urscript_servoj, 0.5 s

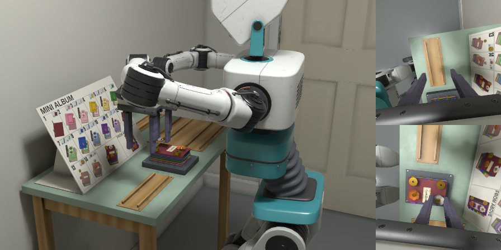R joints 88 20 -83 105 90 -97 2, 394 -32 79, 1 -1 -100, 99 -12 1, 30. L joints 121 48 -109 120 -70 84 -28, 376 188 138, 0 -1 -100, 100 -9 0, 70. Torso joints 298. Base. Camera -188 1409 728, 30 -88 -36, -95 -32 0
servoj([1.5417, 0.3420, -1.4541, 1.8354, 1.5639, -1.6856, 0.0358]) # right
rq_move(196) # right
servoj([2.1169, 0.8358, -1.9066, 2.0913, -1.2184, 1.4614, -0.4826]) # left
rq_move(116) # left
set_torso([0.298])
set_base([0.000, 0.000, 0.0000])

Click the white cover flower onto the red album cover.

servoj([1.5510, 0.3469, -1.4813, 1.8460, 1.5663, -1.6596, 0.0159]) # right
rq_move(208) # right
servoj([2.1220, 0.8354, -1.9029, 2.0882, -1.2115, 1.4674, -0.4847]) # left
set_torso([0.295])
set_base([0.000, 0.000, -0.0001])
